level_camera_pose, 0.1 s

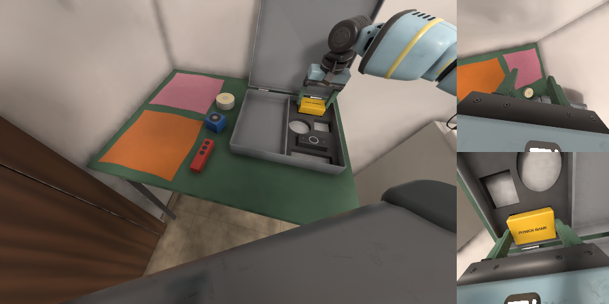R 305 363 478, 0 100 1, -97 0 26, 84. L -245 20 466, -7 78 62, 67 -42 61, 59. Base. Camera 417, 0 81 58, 100 0 0
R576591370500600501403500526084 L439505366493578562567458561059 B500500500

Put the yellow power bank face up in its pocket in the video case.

R576592370500600501403500525078
